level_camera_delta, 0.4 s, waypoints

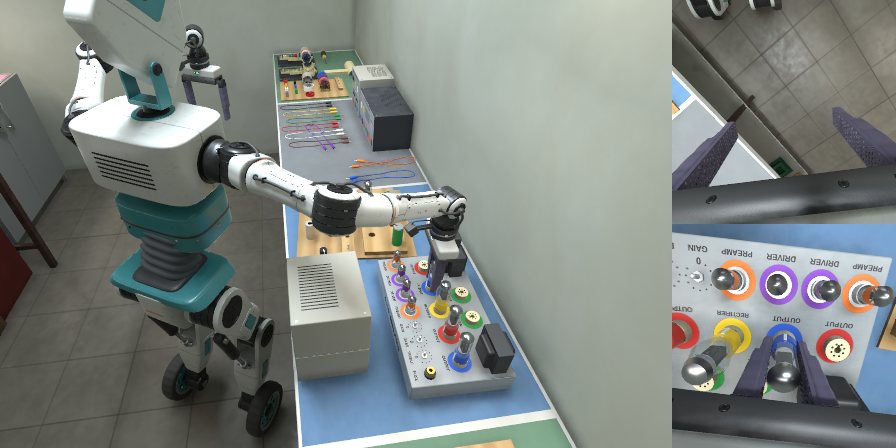R 250 823 744, 0 100 0, -7 0 100, 31. L -456 633 1377, 0 100 0, -93 0 37, 128. Base. Camera 916, -1 64 77, 100 1 0

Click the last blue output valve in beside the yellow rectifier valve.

R500498501501500500515 L500500500 B500500500
